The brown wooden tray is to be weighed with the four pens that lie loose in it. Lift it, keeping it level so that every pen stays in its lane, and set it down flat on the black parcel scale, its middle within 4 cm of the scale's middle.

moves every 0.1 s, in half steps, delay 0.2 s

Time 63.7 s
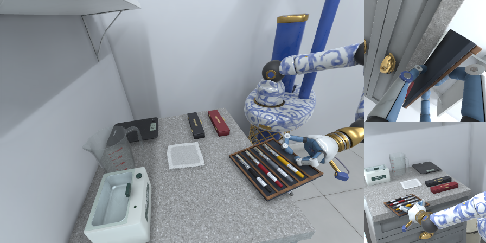C533 R568608344404525486475403496012t500497648i516510608m483510609e666552412

Rt500508496m500499499
Rt500508496
R496496502
R492490504500498500500t500507496
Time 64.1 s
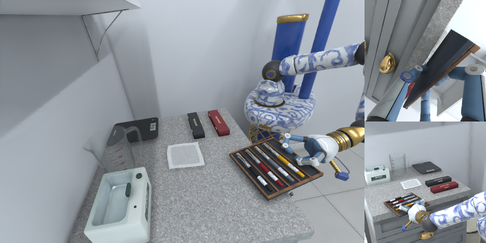C533 R568608344404525486475403496011t500499648i516510608m483510608e666552412

R484482507500498497500t500507496
R476472511500496497500m501499499
R463464514500496497500i500499501
R455458518501494496500t500507495
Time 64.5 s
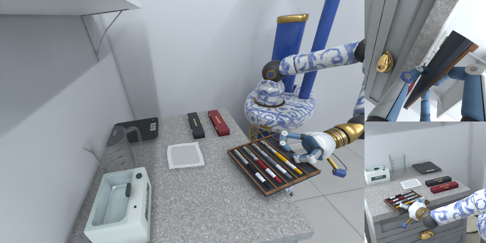C533 R564604346405527485473404496010t500499647i516510608m483510608e666548413

R443454523501492496500
R432454533501490496500m500499500
R425462539501490498500
R419472543501488498500
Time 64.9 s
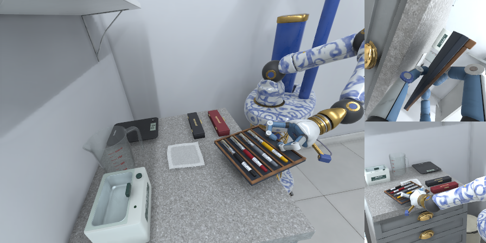C533 R552595351407531479470405493009t500500646i516509608m484509607e662540415

R415484545500488500500i501499500
R414492549500488500500t500507497m499499501
R416496553500488500500
R418496557499486502500
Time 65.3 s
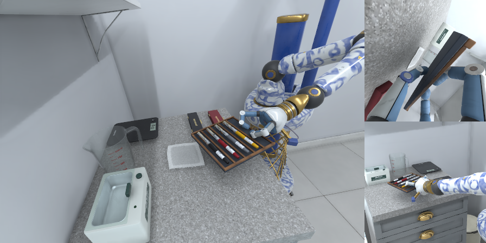C533 R534591361410533471469405490009t500500646i517509608m484509607e661547409

R422498558499486502500m499500501e457600435
R425498561500486500500t500506497e432574438
R426498564500484500500e410552440
R426498566499484502500e393536445
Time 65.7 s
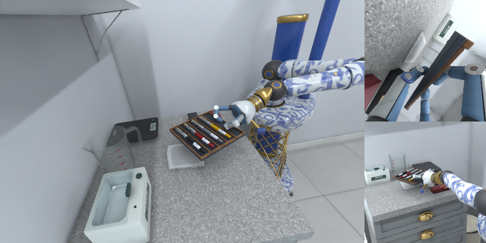C533 R516590373413533462470405487010t500501647i517509608m483509608e651566395

R428498568499484502500t500506496e378516453
R428500568499482502500i499500500e364502462
R429500569497482500500e354496475
R430498567498482499500m500499500e349492489
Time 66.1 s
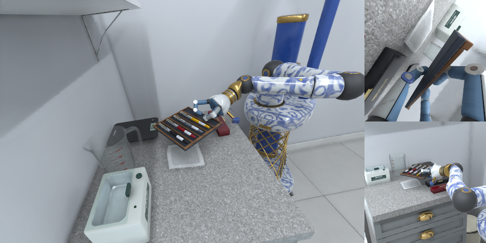C533 R500590388419532452473405483010t500500647i517509608m483510608e625570385

R430498567500482500500e346486507
R428498568499480502500t500506496e344486521
R426498566497478500500m501499500e345492537
R426498564497478500500e353492551
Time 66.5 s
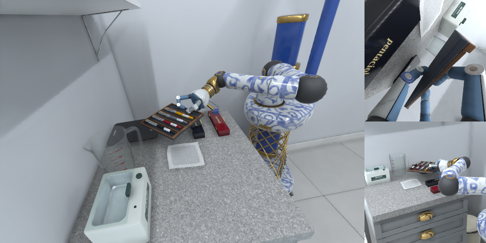C533 R485590403426532441475405479010t500500647i516509608m483510608e591568386

R423498561499478502500e363496565
R421498560499478502500e373502575
R418500557500478500500e383506585
R418500554500476500500e394506594
